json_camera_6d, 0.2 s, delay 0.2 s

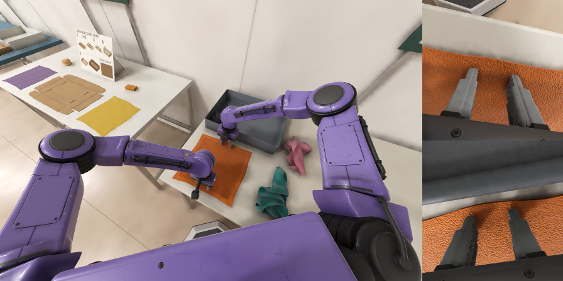R 83 16 781, 0 58 81, 89 37 -27, 41. L -31 199 651, 0 58 81, -89 -37 26, 40. Base. Head -11 54. Camera 1486, 0 -58 -81
{"right": {"position": [0.083, 0.016, 0.781], "rotation": [0.457, -0.722, 0.520, 0.890, 0.371, -0.266], "gripper": 0.041}, "left": {"position": [-0.031, 0.199, 0.651], "rotation": [-0.456, 0.722, -0.521, -0.890, -0.372, 0.264], "gripper": 0.040}, "base": [0.000, 0.000, 0.000], "head": [-0.201, 0.949]}

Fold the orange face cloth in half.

{"right": {"position": [0.084, 0.020, 0.786], "rotation": [0.456, -0.722, 0.520, 0.890, 0.371, -0.265], "gripper": 0.041}, "left": {"position": [-0.031, 0.203, 0.656], "rotation": [-0.456, 0.722, -0.521, -0.890, -0.371, 0.264], "gripper": 0.040}, "base": [0.000, 0.000, -0.001], "head": [-0.199, 0.949]}
